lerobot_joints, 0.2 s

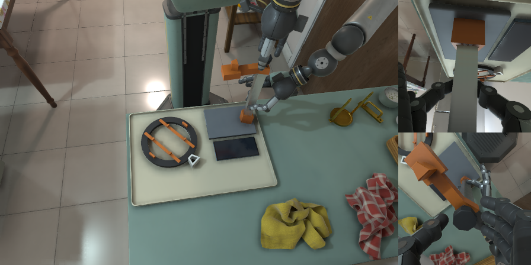R joints 143 3 -113 109 -52 43 62, 401 55 324, 0 0 -100, -75 66 0, 45, tips 0 -32 145, 23 30 147, 0 31 147, -23 30 147. L joints 88 57 -109 123 -33 15 -33, 403 60 122, -10 -73 -68, 99 -13 -1, 16, tips 0 18 144, 23 -87 142, 0 -16 146, -23 -78 145. Torso joints 735. Base. Camera 827 -274 806, -46 17 -87, 28 96 4
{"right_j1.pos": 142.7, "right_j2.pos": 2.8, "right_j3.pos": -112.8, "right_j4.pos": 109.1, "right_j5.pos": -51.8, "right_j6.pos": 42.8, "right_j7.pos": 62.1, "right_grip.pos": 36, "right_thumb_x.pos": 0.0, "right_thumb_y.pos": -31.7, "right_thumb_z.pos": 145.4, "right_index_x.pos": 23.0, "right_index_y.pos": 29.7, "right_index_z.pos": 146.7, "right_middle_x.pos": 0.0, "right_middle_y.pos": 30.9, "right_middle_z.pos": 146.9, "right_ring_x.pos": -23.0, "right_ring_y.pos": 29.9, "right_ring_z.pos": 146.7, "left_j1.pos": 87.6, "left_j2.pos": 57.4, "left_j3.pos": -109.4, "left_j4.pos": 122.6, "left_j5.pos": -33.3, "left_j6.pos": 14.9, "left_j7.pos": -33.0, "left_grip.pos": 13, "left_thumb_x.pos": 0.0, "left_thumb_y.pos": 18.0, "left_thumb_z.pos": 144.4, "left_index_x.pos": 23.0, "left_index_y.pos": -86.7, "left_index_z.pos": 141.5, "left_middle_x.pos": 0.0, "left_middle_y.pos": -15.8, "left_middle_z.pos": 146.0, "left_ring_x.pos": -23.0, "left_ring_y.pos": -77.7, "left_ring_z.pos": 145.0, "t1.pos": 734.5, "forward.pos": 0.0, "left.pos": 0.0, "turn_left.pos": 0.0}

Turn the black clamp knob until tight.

{"right_j1.pos": 145.2, "right_j2.pos": 2.2, "right_j3.pos": -115.6, "right_j4.pos": 109.7, "right_j5.pos": -46.9, "right_j6.pos": 43.7, "right_j7.pos": 37.4, "right_grip.pos": 36, "right_thumb_x.pos": 0.0, "right_thumb_y.pos": -32.8, "right_thumb_z.pos": 145.5, "right_index_x.pos": 23.0, "right_index_y.pos": 29.3, "right_index_z.pos": 146.6, "right_middle_x.pos": 0.0, "right_middle_y.pos": 30.5, "right_middle_z.pos": 146.8, "right_ring_x.pos": -23.0, "right_ring_y.pos": 30.2, "right_ring_z.pos": 146.8, "left_j1.pos": 87.7, "left_j2.pos": 57.5, "left_j3.pos": -109.3, "left_j4.pos": 122.6, "left_j5.pos": -33.5, "left_j6.pos": 15.0, "left_j7.pos": -32.9, "left_grip.pos": 1, "left_thumb_x.pos": 0.0, "left_thumb_y.pos": 7.4, "left_thumb_z.pos": 140.4, "left_index_x.pos": 23.0, "left_index_y.pos": -89.3, "left_index_z.pos": 140.0, "left_middle_x.pos": 0.0, "left_middle_y.pos": 2.2, "left_middle_z.pos": 138.1, "left_ring_x.pos": -23.0, "left_ring_y.pos": -78.1, "left_ring_z.pos": 144.8, "t1.pos": 734.2, "forward.pos": -0.1, "left.pos": 0.0, "turn_left.pos": 0.0}
